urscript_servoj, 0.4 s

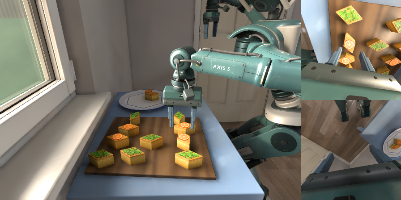R joints 134 34 -96 108 -49 97 -105, 336 -105 1068, 0 0 -100, 0 100 0, 110. L joints 93 134 -87 129 92 -95 -68, 145 514 853, 0 0 -100, 89 46 0, 54. Torso joints 267. Base. Camera -118 964 1163, 60 -69 -40, -77 -64 -5
servoj([2.3393, 0.5972, -1.6720, 1.8905, -0.8630, 1.6903, -1.8369]) # right
rq_move(0) # right
servoj([1.6175, 2.3388, -1.5172, 2.2458, 1.5990, -1.6579, -1.1874]) # left
rq_move(129) # left
set_torso([0.267])
set_base([0.000, 0.000, 0.0000])

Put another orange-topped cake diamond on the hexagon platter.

servoj([1.6120, 2.3785, -1.5137, 2.2302, 1.5980, -1.6572, -1.2458]) # left
